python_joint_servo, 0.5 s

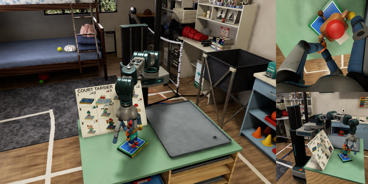R joints -1 36 66 36 -2 81 -67, 667 -293 168, -3 3 -100, 82 57 -1, 1, tips 0 -10 157, 98 0 155, 0 10 157, -98 0 156. Torso joints 583. Base. Camera 1481 -499 839, -84 27 -47, 31 95 0
arm.servo_j([-0.021, 0.621, 1.147, 0.620, -0.040, 1.415, -1.170])
arm.gripper.move(0.001)
arm.move_thumb(0.000, -0.010, 0.157)
arm.move_index(0.098, 0.000, 0.155)
arm.move_middle(0.000, 0.010, 0.157)
arm.move_ring(-0.098, 0.000, 0.156)
torso.move(0.583)
base.move(0.000, 0.000, 0.000)

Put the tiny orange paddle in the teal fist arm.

arm.servo_j([-0.022, 0.623, 1.157, 0.624, -0.037, 1.401, -1.173])
arm.gripper.move(0.000)
arm.move_thumb(0.000, -0.001, 0.152)
arm.move_index(0.097, 0.000, 0.156)
arm.move_middle(0.000, -0.004, 0.149)
